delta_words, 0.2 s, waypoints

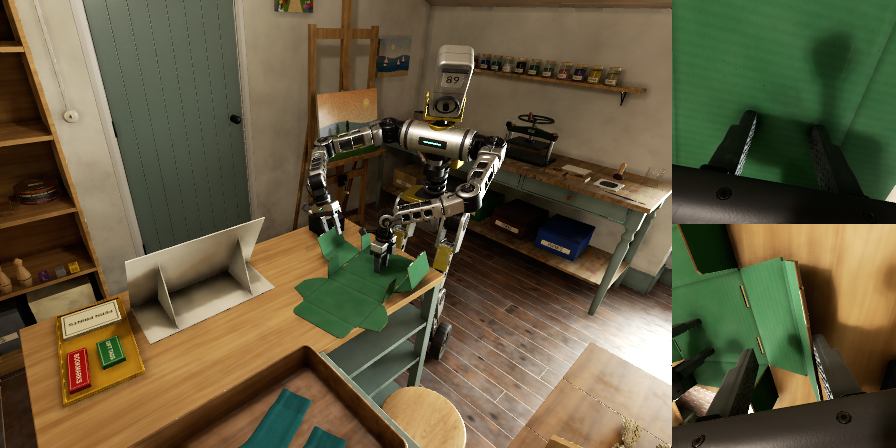R 14 750 1296, 32 91 -25, -74 41 53, 51. L 201 830 1185, 0 100 0, 59 0 81, 50. Base. Camera 845, 2 48 88, 100 -4 0

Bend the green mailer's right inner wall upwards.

R right 38 up 31 near 28 tipright 1 close 1 L down 9 away 1 tipaway 0 close 1 B500500500
